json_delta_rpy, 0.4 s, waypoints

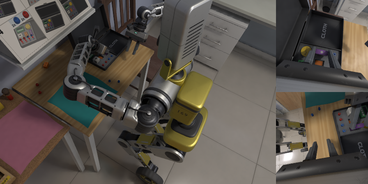R 330 -166 81, 1 53 -85, 100 -1 0, 32. L 480 -120 44, -1 -64 -77, -100 1 0, 41. Base. Camera -42 586 939, 20 -52 -83, -87 -48 9

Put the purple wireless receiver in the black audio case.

{"right": {"position": {"x": 0.0, "y": -0.4, "z": -0.1}, "rotation": {"roll": 0.0, "pitch": 0.1, "yaw": 0.0}}, "left": {"position": {"x": 0.2, "y": -0.8, "z": -14.9}, "rotation": {"roll": -0.1, "pitch": 0.0, "yaw": 0.0}, "grip": 0.28}, "base": {"forward": -0.2, "left": 0.0, "turn_left": 0.0}}
